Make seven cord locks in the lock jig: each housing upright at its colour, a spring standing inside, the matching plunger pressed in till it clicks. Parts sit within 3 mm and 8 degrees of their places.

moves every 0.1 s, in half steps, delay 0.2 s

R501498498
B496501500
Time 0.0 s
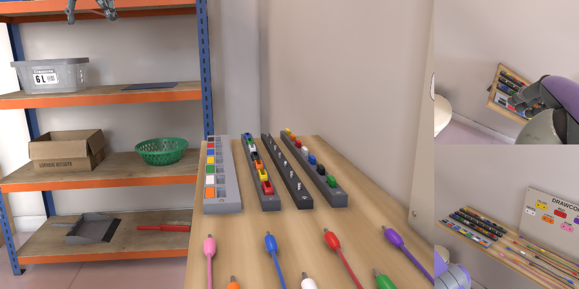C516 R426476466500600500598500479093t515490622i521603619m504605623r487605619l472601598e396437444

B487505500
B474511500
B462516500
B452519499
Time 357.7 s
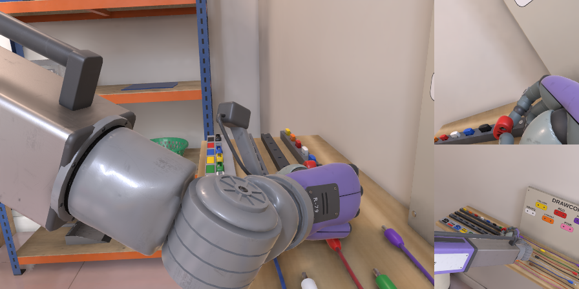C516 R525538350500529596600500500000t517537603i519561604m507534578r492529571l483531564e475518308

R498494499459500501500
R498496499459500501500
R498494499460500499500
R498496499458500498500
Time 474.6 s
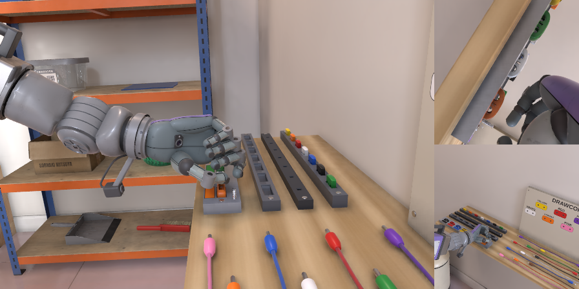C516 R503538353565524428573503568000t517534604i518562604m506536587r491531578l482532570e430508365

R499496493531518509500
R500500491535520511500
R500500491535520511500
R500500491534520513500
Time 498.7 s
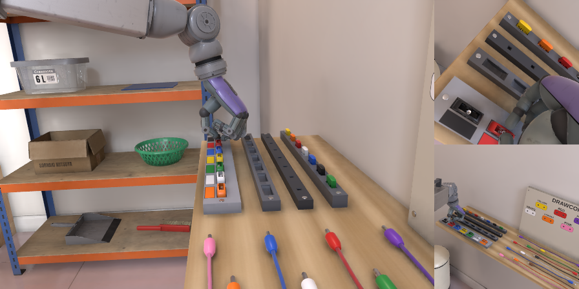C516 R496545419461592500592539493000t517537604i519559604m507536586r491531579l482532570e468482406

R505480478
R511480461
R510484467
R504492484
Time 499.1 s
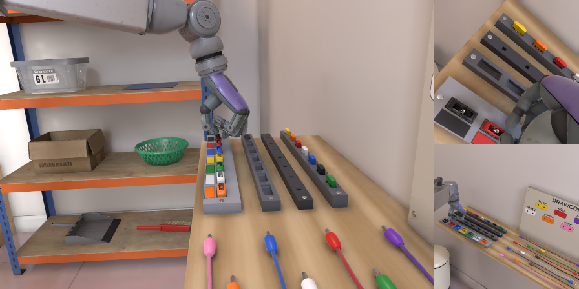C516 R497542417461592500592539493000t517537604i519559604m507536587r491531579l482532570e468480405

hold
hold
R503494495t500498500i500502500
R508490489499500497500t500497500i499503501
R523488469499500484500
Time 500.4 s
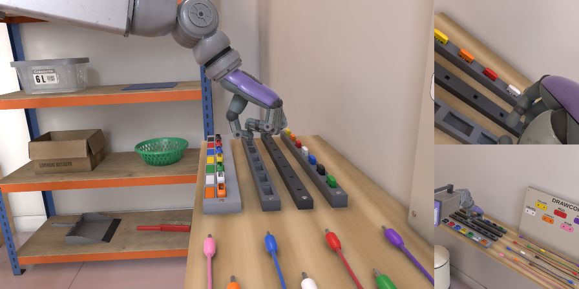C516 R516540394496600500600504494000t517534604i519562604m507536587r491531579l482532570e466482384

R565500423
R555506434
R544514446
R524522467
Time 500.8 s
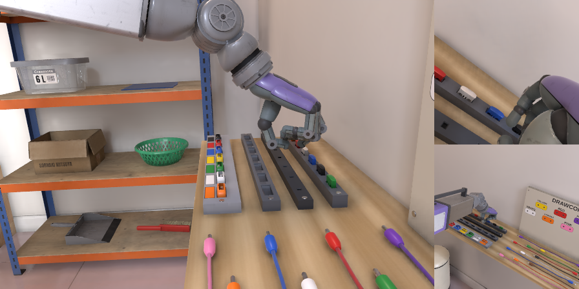C516 R529540379502600500600498494000t517534604i519562604m507536587r491531579l482532570e476484372

R511528483
R501528494
R499522497
R498510499
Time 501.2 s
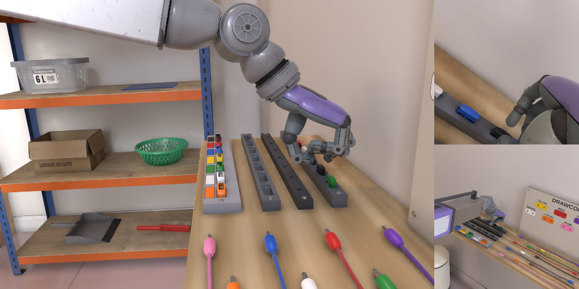C516 R536544372502600500600498494000t517534604i519562604m507536587r491531579l482532570e482488366

R498502499
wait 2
Rt500503500
Rt500505500
hold
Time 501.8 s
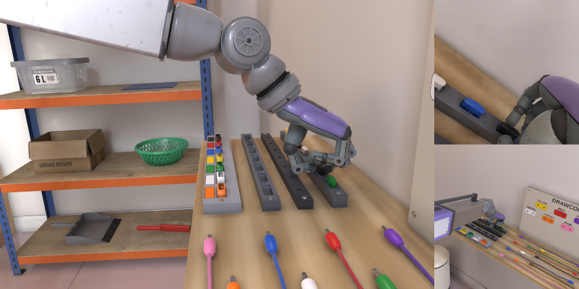C516 R536547372502600500600498494000t517534604i519562604m507536587r491531579l482532570e482491366

hold
hold
hold
Rt500501500
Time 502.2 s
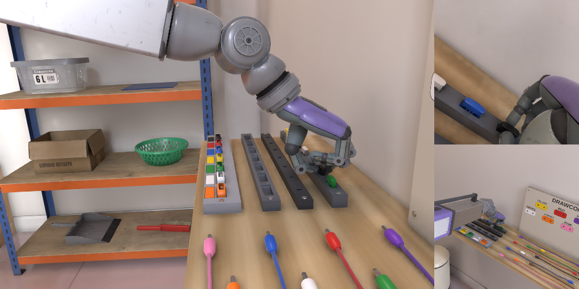C516 R536547372502600500600498494000t517539603i518562604m507536587r491531579l482532570e482491366

hold
hold
Rt500501500
hold
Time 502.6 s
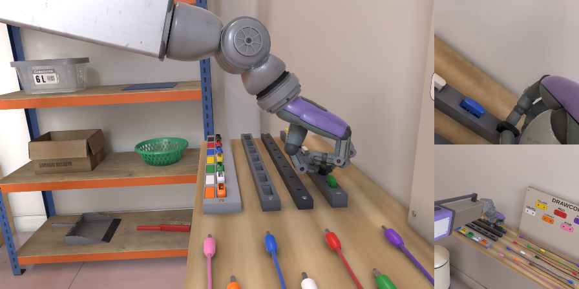C516 R536547372502600500600498494000t517540603i518562604m507536587r491531579l482532570e482491366

hold
hold
Rt500497500i500499500r500500499
Rt500499499i500497499m500499497r500499497l501500498
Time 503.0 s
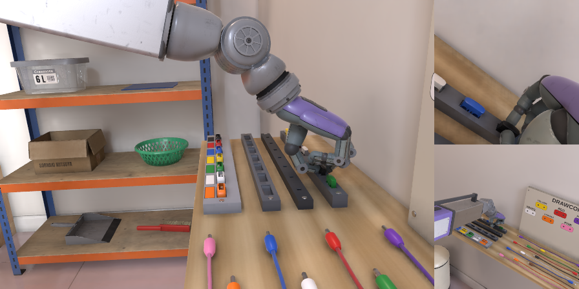C516 R536547372502600500600498494000t517541603i518562604m507536587r491531579l482532570e482491366

Rm500498496r500499496l501499496
Rm500498496r500499496
Rm500498496r500499496l501499496
Rm500498496r500499496l501500496
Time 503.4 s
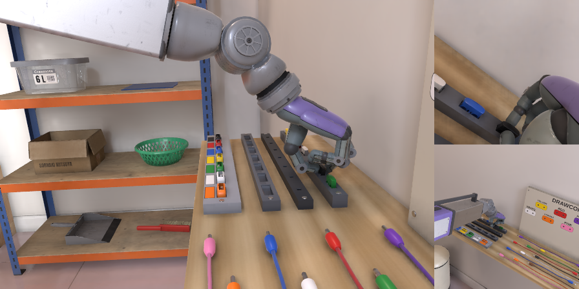C516 R536547372502600500600498494000t517539603i518561604m507535584r491531576l482532568e483491366

Rm500499496r500499496
Rm500499497r500499496l501500498
Rm500500497
Rr500500497
hold
R496494498
R496484498
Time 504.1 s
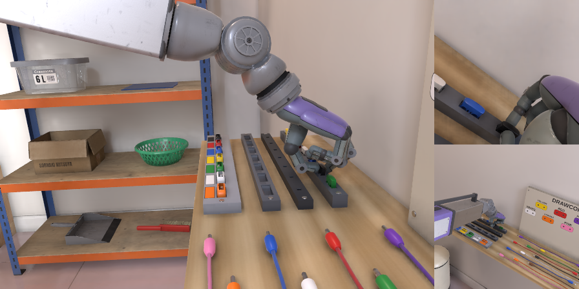C516 R536547372502600500600498494000t517539602i518561604m507533578r492529571l483531562e483491366

R496472500t500501500
R495462504
R484464523
R467472550
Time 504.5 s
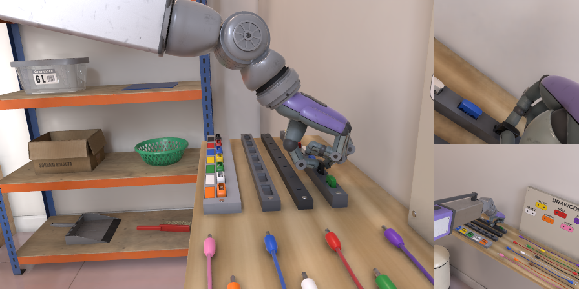C516 R535545372502600500600498494000t517539603i519560604m507533577r492529570l483531562e482489366

R450482573
R443490583
R440496588
R439498590
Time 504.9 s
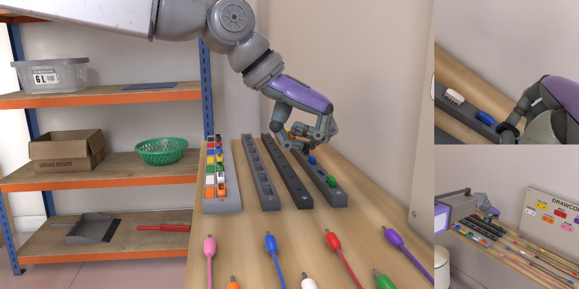C516 R531540378502600500600498494000t517540603i519560604m507533577r492529570l483531562e477484373

R439498592
R439498592
R439498590
R439498592
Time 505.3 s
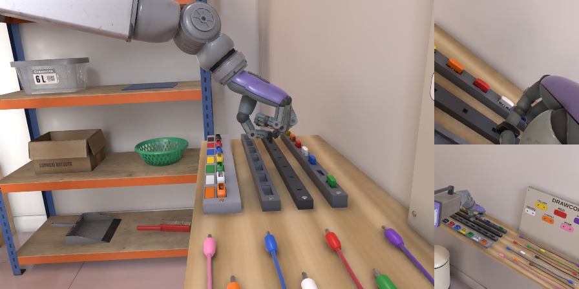C516 R518539398503600500600497494000t517540603i519560604m507533577r492529570l483531562e466484388

R439498592
R439498590
R443500583
R453504568
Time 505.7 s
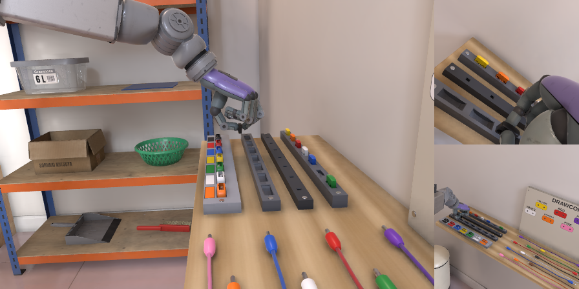C516 R506539416503600500600497494000t517540603i519560604m507533577r492529570l483531562e455484403

R467506546
R484504523
Rt500502500
hold
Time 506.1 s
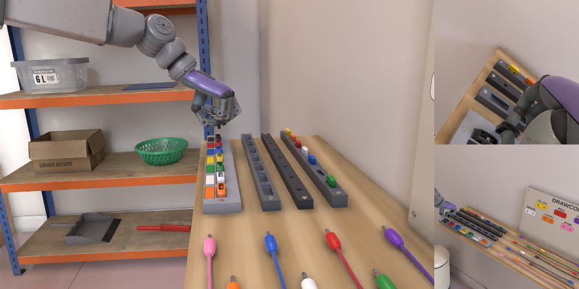C516 R497540430503600500600497494000t517540603i519560604m507533577r492529570l483531562e447484415

hold
R499508497t501501499
R499518497i500498500
R500520500
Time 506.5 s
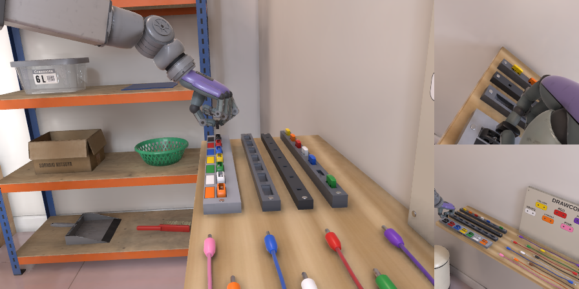C516 R496541431502600500600498494000t517541603i519560604m507533577r492529570l483531562e447484415

R500514500
R498512499t500502499i500498499
R499510497
hold
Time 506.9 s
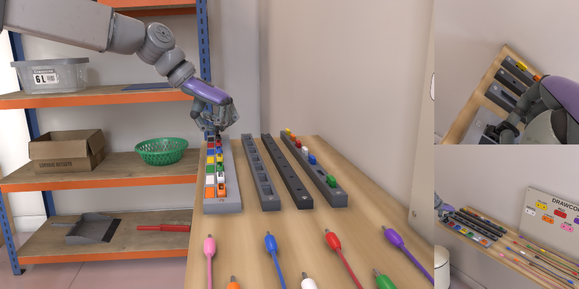C516 R496544431502600500600498494000t518540603i519559604m507533577r492529570l483531562e447487416

hold
hold
R498496499
R498492499
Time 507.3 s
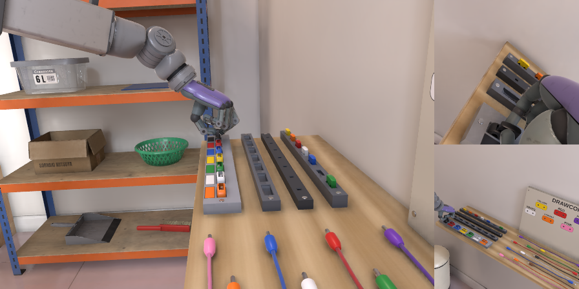C516 R496546431502600500600498494000t518541602i519559604m507533577r492529570l483531562e447489416

R498490499
R499490497
R499490497
R499488497
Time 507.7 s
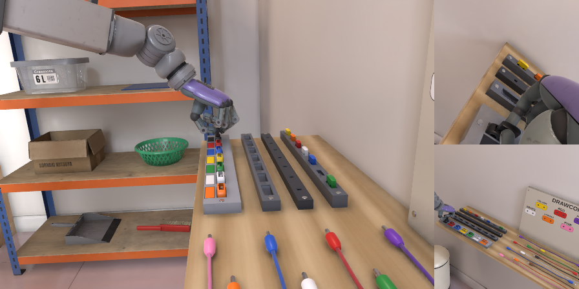C516 R496545431502600500600498494000t518541602i519559604m507533577r492529570l483531562e447488416

R498488499
R498488499
hold
hold
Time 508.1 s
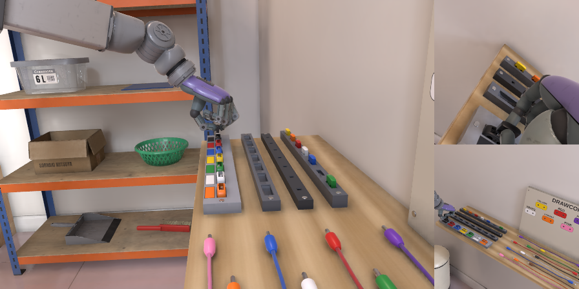C516 R496543431502600500600498494000t518541602i519559604m507533577r492529570l483531562e447486415

hold
R498498499506502492500
R498500499510502485500
R498502499512502481500
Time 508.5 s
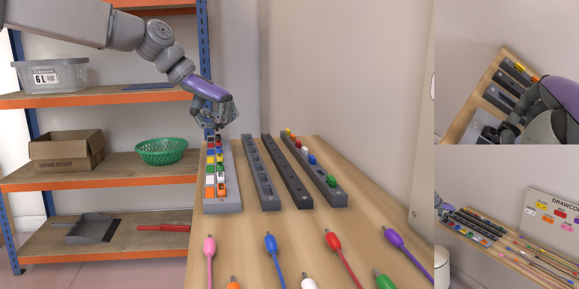C516 R496542431502600500600498494000t518541602i519559604m507533577r492529570l483531562e447486415

R498504499512502481500
R498504499509502487500
R498504499
hold
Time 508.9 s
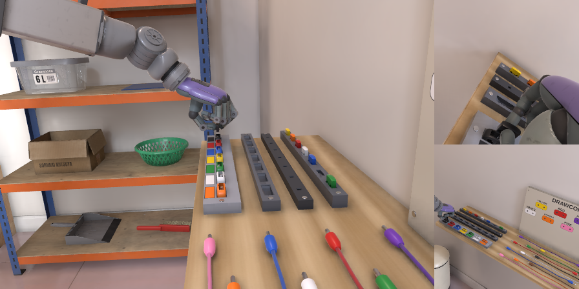C516 R497543432513599507599488492000t518541602i519559604m507533577r492529570l483531562e442489413

hold
hold
R499500497
hold
R501502498
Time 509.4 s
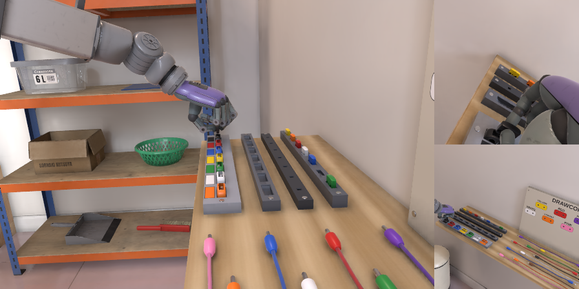C516 R497543432516598509598485491000t518541602i519559604m507533577r492529570l483531562e441491412

R500502500
hold
hold
R499498497
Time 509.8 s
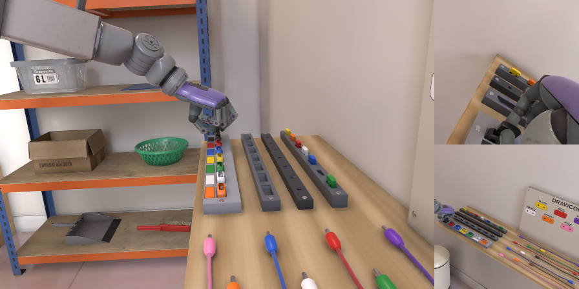C516 R497544432516598509598485491000t518541602i519559604m507533577r492529570l483531562e441491412

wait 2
R498500499
hold
R498500499
R499500497
R499502497
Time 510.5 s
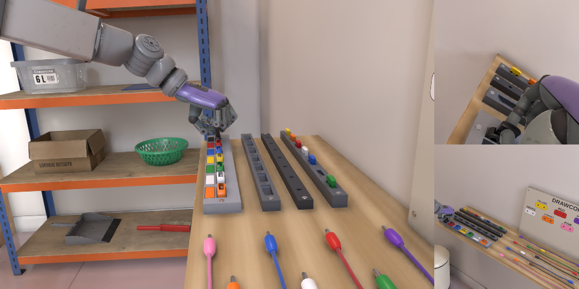C516 R497545432516598509598485491000t518541602i519559604m507533577r492529570l483531562e441492412

hold
hold
hold
R498500499
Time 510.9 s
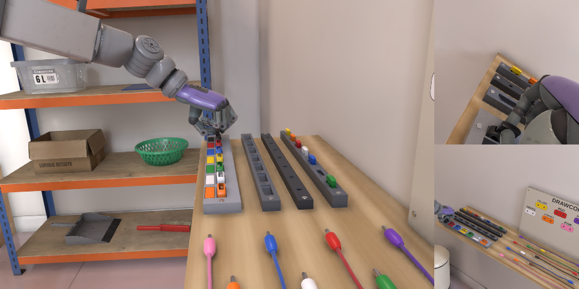C516 R497545431516598509598485491000t518541602i519559604m507533577r492529570l483531562e441492412

hold
hold
R500500500
hold
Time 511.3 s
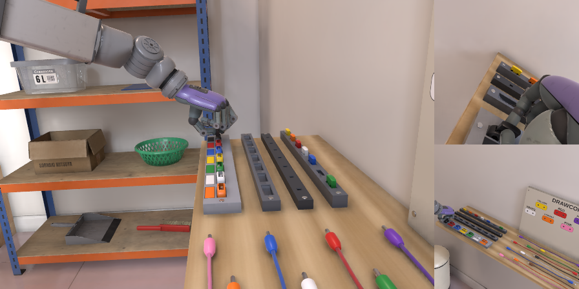C516 R497545432516598509598485491000t518541602i519559604m507533577r492529570l483531562e441492412

hold
hold
Rt500501500i500499499r500500499
Rt500499500i500499500r500500501
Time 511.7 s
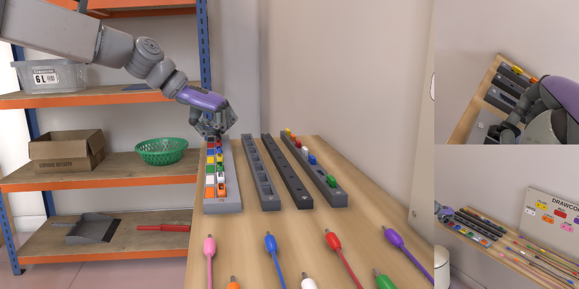C516 R497546432516598509598485491000t518541602i519559604m507533577r492529570l483531562e441492413

Ri500501500r499500500
Rt500499500r500500499
Rt500499500i500502500r500500499
Rt500498500
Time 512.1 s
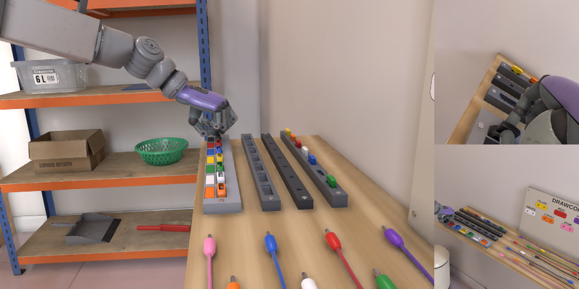C516 R497546432516598509598485491000t518540602i519560604m507533577r491529571l483531562e441492413

Rt500497501
Rt500498500
Rt500498500m500501503r500500501l500500502
Rt500498500m500501505r500501503l500500504
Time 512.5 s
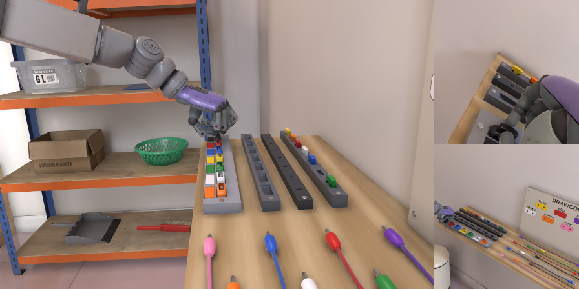C516 R497546432516598509598485491000t518538603i519561604m507533577r492529571l483531562e441492413

Rt500498501m500501506l500501506
Rt500498501m500501505r500501503l500501506
Rr500501503l500501505
R498496499m499501503r500501503l500501502
R498488499m499501502l500501502
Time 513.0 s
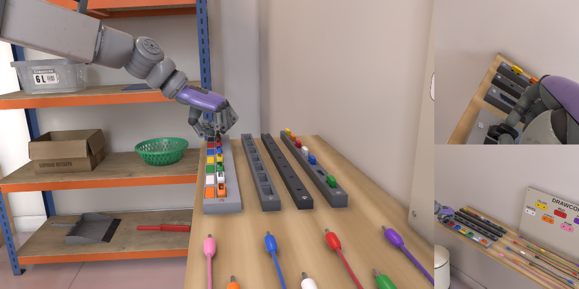C516 R497546432516598509598485491000t518536603i519562604m507534582r492530574l482531566e441492413

R499478497m500501502
R503472495
R510474489499500502500m500501501l500500501
R533480479496498507500
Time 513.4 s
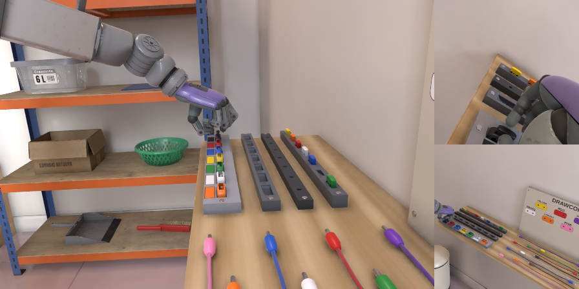C516 R497544432516598509598485491000t518535603i519562604m506535586r492532578l482532570e441491412

R559486465491498513500
R576492454486498518500
R583496449486498518500
R584496447492498511500
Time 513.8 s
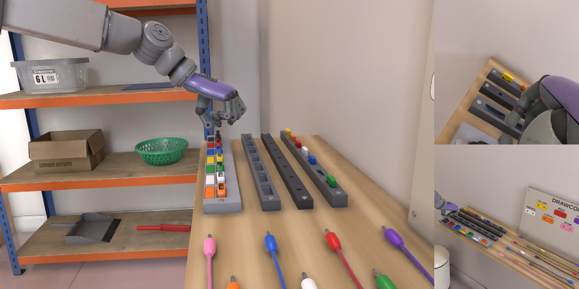C516 R503540428511599506599489492000t518535603i519562604m506536587r492532578l482532570e449486411

R582498446
R581496445
R580498447
R568506452
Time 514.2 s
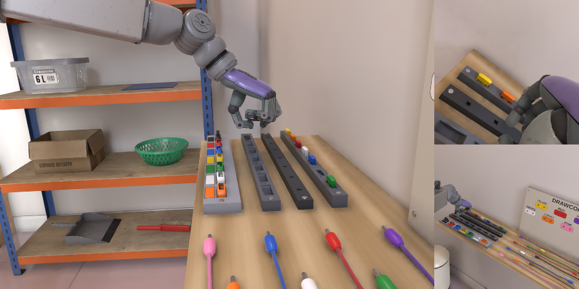C516 R519540418502600500600498494000t518535603i519562604m506536587r492532578l482532570e468484405

R553514462
R533522476
R515528488
R503526495
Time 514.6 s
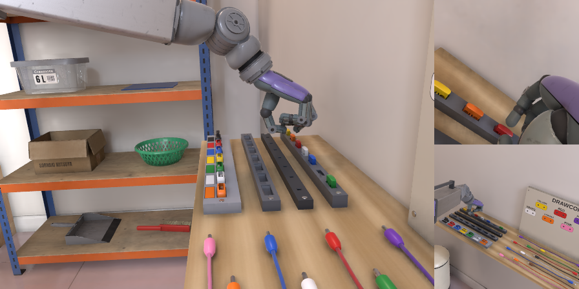C516 R533541409502600500600498494000t518535603i519562604m506536587r492532578l482532570e481486398

R498520499
R497510501
R498504499
hold
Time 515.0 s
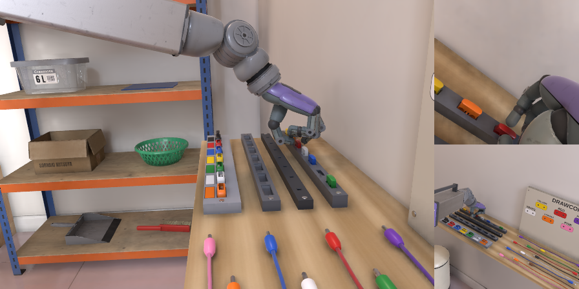C516 R536546407502600500600498494000t518535603i519562604m506536587r492532578l482532570e483491397

hold
Rt500503500
Rt500504500
hold
Rt500503500
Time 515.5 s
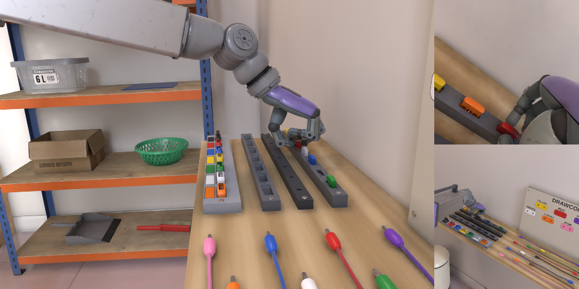C516 R536547408503600500600497494000t518536603i519562604m506536587r492532578l482532570e483491397

hold
R498498499
hold
Rt500501500
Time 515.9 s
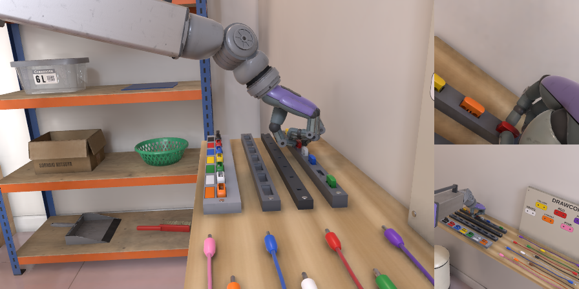C516 R536547408503600500600497494000t518539603i519562604m506536587r492532578l482532570e483491397

hold
hold
Rt500501500
Rt500501501
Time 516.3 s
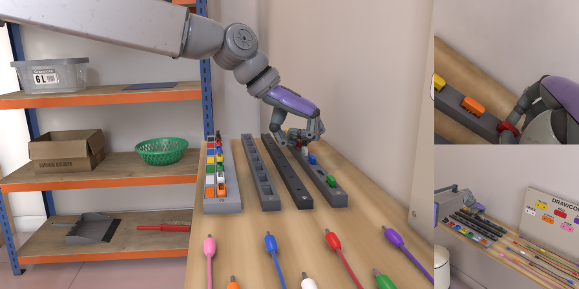C516 R536547408503600500600497494000t518540603i519562604m506536587r492532578l482532570e483491397

hold
hold
Rt500498500
Rt500499499i500497499m500499498r500499498l501500499
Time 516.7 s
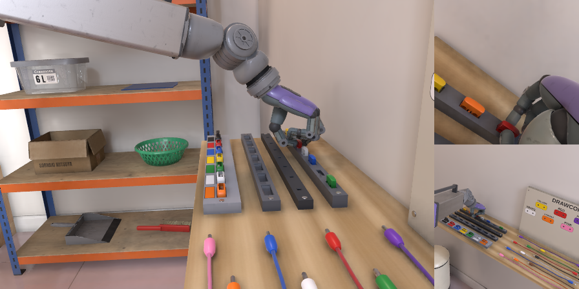C516 R535547408503600500600497494000t518541604i519562604m506536587r492532578l482532570e483491397

Rm500498496r500499496l501499497
Rm500498496l501499496
Rm500498496r500499496l501499496
Rm500499496r500499496l501500497
